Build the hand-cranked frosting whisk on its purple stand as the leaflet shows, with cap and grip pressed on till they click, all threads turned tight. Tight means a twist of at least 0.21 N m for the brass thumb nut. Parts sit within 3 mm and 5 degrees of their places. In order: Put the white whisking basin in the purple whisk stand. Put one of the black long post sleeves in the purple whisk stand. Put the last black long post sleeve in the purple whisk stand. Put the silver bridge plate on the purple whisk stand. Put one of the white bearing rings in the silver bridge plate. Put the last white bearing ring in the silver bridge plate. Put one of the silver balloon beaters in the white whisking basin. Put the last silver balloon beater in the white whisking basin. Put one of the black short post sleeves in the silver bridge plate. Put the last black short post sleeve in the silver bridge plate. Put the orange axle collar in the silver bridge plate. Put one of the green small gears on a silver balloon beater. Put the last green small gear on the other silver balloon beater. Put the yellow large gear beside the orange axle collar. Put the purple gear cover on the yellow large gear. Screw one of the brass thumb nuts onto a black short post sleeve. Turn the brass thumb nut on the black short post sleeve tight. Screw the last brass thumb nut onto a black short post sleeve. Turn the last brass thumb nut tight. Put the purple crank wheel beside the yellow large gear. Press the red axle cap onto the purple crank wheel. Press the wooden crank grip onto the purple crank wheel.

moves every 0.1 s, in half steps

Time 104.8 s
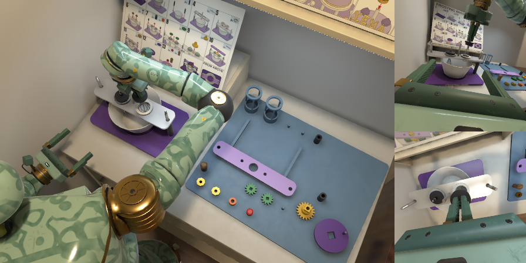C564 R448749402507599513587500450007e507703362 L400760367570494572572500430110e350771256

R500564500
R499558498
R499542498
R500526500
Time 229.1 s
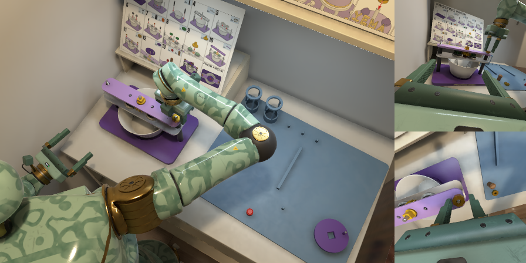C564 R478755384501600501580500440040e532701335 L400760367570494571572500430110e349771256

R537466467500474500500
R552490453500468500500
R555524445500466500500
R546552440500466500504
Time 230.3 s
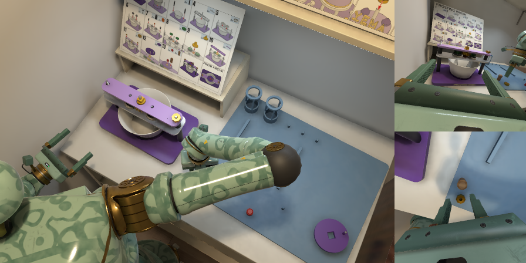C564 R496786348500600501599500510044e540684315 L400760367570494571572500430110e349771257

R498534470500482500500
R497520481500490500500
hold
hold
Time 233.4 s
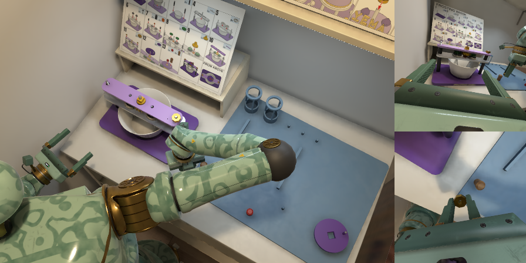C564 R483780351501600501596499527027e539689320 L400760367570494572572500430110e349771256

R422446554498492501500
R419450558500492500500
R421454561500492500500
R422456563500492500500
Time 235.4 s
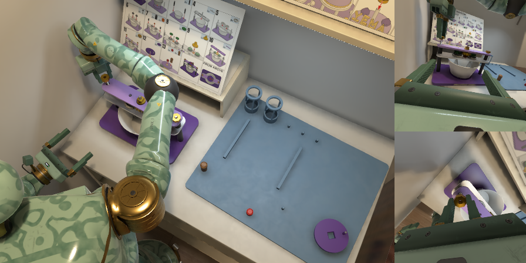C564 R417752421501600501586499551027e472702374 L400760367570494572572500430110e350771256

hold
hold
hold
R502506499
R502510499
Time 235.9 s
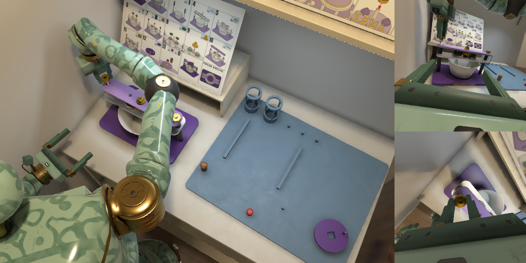C564 R417752421501600501586499551027e473703374 L400760367570494572572500430110e350771256

R500512500
R500514500
R500516500
R500514500
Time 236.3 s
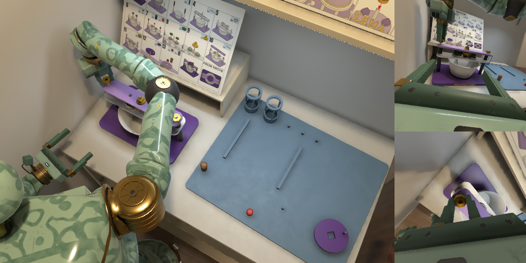C564 R417756421501600501586499551027e472705374 L400760367570494572572500430110e350771256

hold
R500502500
hold
hold
R500502500502542499500
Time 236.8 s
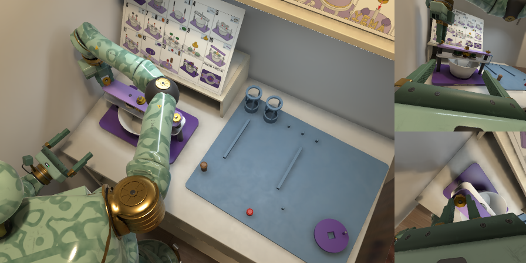C564 R417756421501600501588499547027e472705374 L400760367570494572572500430110e350771256

R500502500502584499500
R500502500502598499500e499504498
R500502500500598500500
R500502500500598500500e500498500
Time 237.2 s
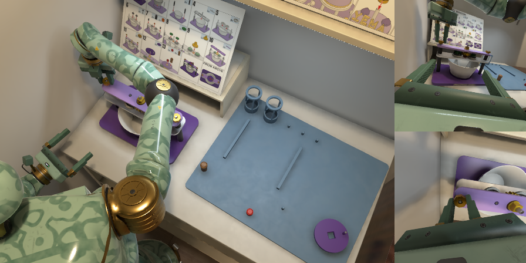C564 R417757421501600501597499476027e472706374 L400760367570494572572500430110e350770256

R500502500502598499500
R500502500502598499500e501496502
R500502500500598500500
R500502500500598500500e498502501
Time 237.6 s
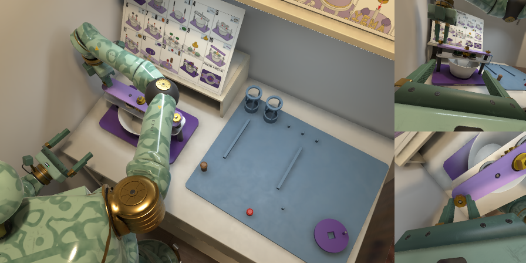C564 R417757421501600501554500416027e472706374 L400760367570494572572500430110e350770256

R500502500500598500500
R500502500500598500500e498500501
R500502500500598500500
R500502500502598499500e500500500
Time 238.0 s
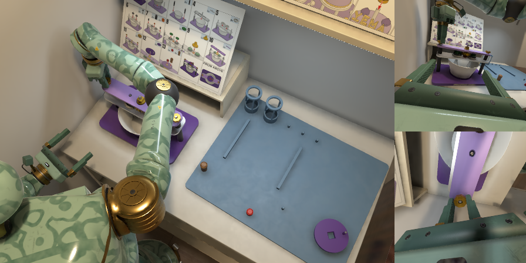C564 R417757421501600501483501402027e472706374 L400760367570494572572500430110e350770256

R500502500502598499500
R500502500500598500500
R501502502500592500500
R499502503502556499500
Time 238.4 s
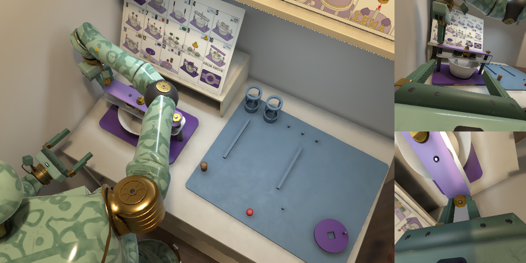C564 R417757421501600501424501435027e471708373 L400760367570494572572500430110e350770256

R499502503502520499500
hold
hold
R501502502500498500515
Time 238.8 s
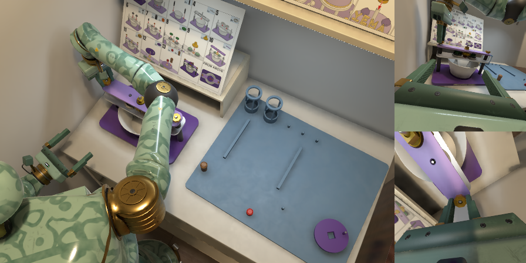C564 R417757421501600501422501438032e471708373 L400760367570494571572500430110e350770256

hold
hold
R499498498
R499498498502492499500
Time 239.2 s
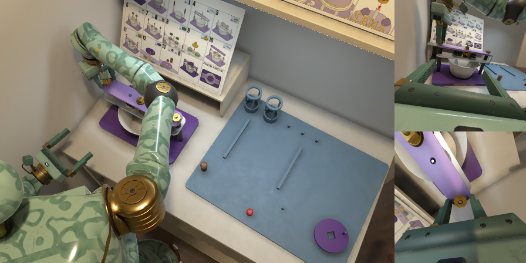C564 R417757421501600501422501437042e471709373 L400760367570494572572500430110e350770256

R500500500500456500500
R500498500500418500500
R500498500500402500500
R501498497500398500500
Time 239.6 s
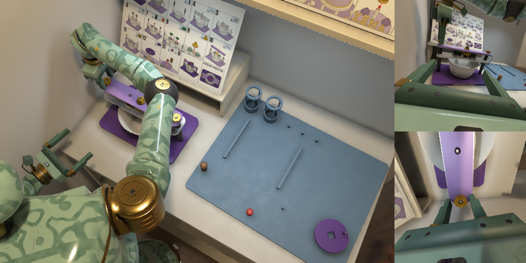C564 R417757421501600501473501404042e472706374 L400760367570494572572500430110e350770256

R501498497500398500500
R500498500500398500500
R500500500498398501500
R500498500500398500500
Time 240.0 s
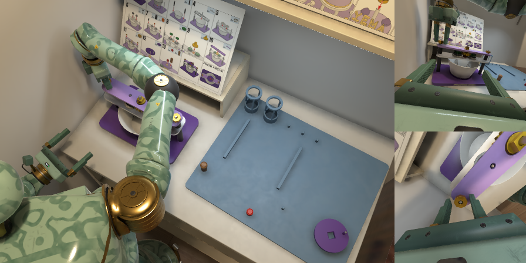C564 R417757421501600501549500413042e472702374 L400760367570494572572500430110e350770256

R502498499500398500500
R501498497500398500500
R499500498500398500500
R500498500500398500500
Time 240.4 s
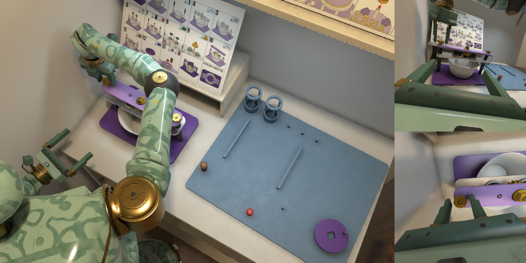C564 R417757421501600501596499473042e473698375 L400760367570494572572500430110e350770256

R500498500500398500500
R499498498500398500500
R499498498499398498500
R500498500500404500500
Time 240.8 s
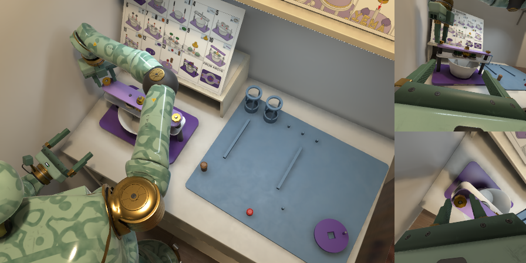C564 R417757421501600501588498548042e472695375 L400760367570494572572500430110e350770256

R500498500500442500500
R502500499500480500500
hold
hold
hold
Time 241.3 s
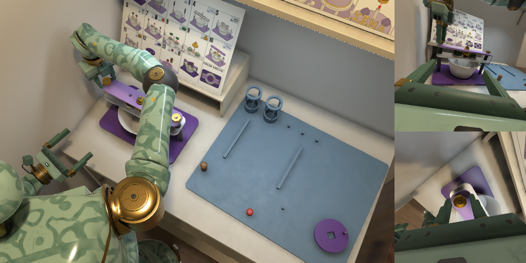C564 R417757421501600501578498563042e473694375 L400760367570494572572500430110e350770256

hold
R499500498
hold
R499498498
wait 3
R502500499500500500460
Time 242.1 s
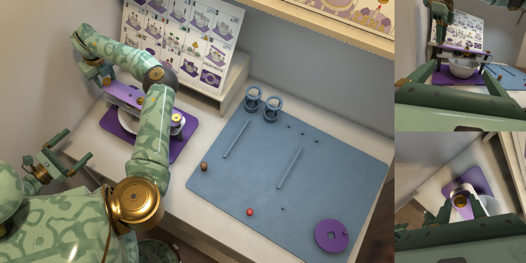C564 R417757421501600501578498562042e473694375 L400760367570494572572500430110e350770256

R502500499500500500460
R499500498500500500469
hold
R499498498500524500500
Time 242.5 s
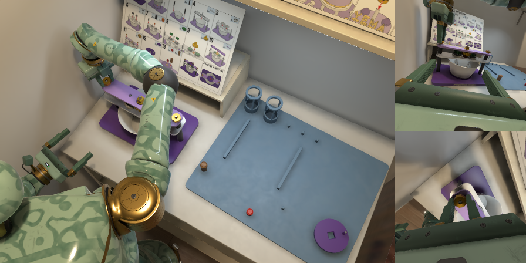C564 R417757421501600501580498560027e473694375 L400760367570494572572500430110e350770256

R499500498500566500500
R499500498500592500500
R500500500500600500500e501520497
R500500500500602500500
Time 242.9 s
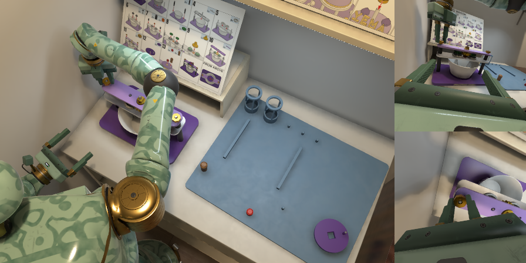C564 R417757421501600501600499496027e473697375 L400760367570494572572500430110e350770256

R500500500500602500500
R500500500502602499500
R500500500502602499500
R500500500500604500500
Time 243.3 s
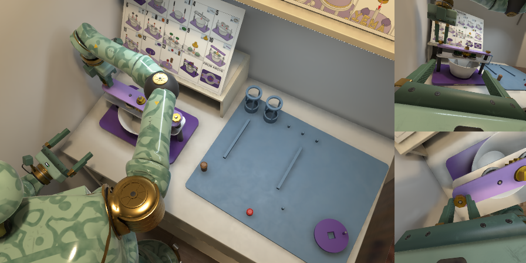C564 R417757421501600501568500426027e473700374 L400760367570494572572500430110e350770256

R500500500501604502500
R500500500502602499500
R500500500502602499500
R500500500503602501500
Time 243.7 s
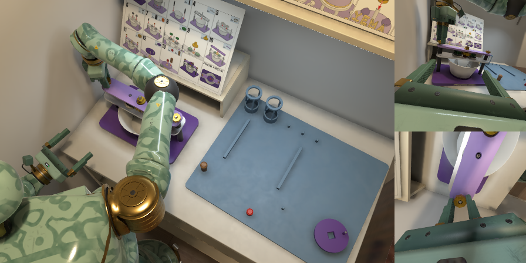C564 R417757421501600501496501400027e472703374 L400760367570494572572500430110e350770256

R500500500501602502500
R500500500500602500500
R500500500502602499500e495526496
R500500500503580501500
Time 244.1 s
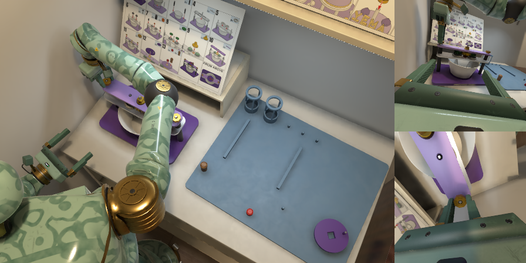C564 R417757421501600501428501431027e471707373 L399760367570494572572500430110e350770256

R500500500500538500500
hold
hold
hold
R502500499500500500515
